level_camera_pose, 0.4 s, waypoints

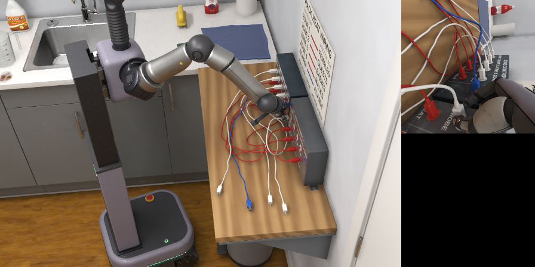R 252 1217 1398, 55 83 3, -5 0 100, 3, tips 13 28 104, 15 49 106, 6 38 53, -8 36 47. Base. Camera 1328, -4 68 73, 100 5 0
R563804600555583503495500600003t500500500i500500500m500500500r500500500 B500500500

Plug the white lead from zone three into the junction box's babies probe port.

R566804599555583503488504599000t504533482i505467480
